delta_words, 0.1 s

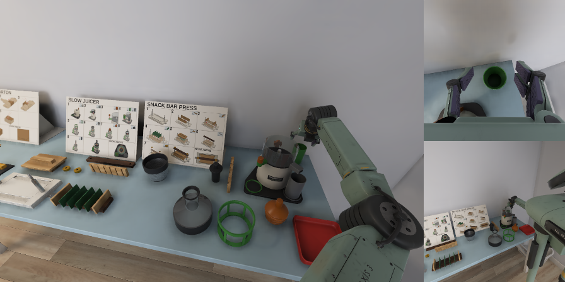R 431 468 679, 22 79 58, 93 0 -36, 82. Base. Camera 605, 0 58 82, 100 0 0

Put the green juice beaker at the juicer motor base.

R down 5 near 1 B500500500
